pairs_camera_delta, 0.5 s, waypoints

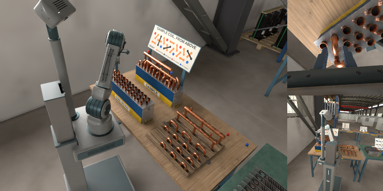R -213 -214 1639, -6 78 63, 14 63 -76, 34. Base. Camera 1097, 6 -77 -64

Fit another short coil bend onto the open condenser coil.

position x=+56 y=+18 z=-67 rotation rx=-0.2 ry=+4.6 rz=+3.7 | base forward=+0 left=+0 turn_left=+0.0
